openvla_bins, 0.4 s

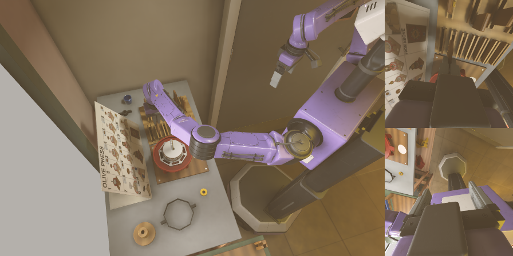R 338 -195 888, -2 52 86, 70 -60 38, 94. L -171 -36 1120, -8 54 84, 94 -25 25, 7. Base. Camera 1085, 2 -52 -86

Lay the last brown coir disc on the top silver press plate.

128 128 128 128 128 128 255 140 139 94 102 78 147 1 128 128 128
